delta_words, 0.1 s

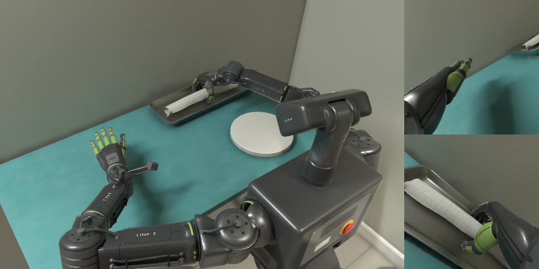R 30 948 1275, -12 98 13, -67 -18 72, 57, tips 15 11 124, 21 83 125, 4 83 125, -12 83 121, -27 84 109. L -247 939 906, -10 81 58, 42 56 -71, 29, tips 56 -104 74, 27 -144 97, 4 -153 102, -18 -145 97, -40 -123 85. Base. Camera 974, 2 67 74, 100 -3 0

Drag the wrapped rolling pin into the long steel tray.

R right 0 close 1t500499500i500500500m500501501r500501500l500500500 L right 0 open 1t501500500i501500500m500500500r500501501l500500500 B500500500
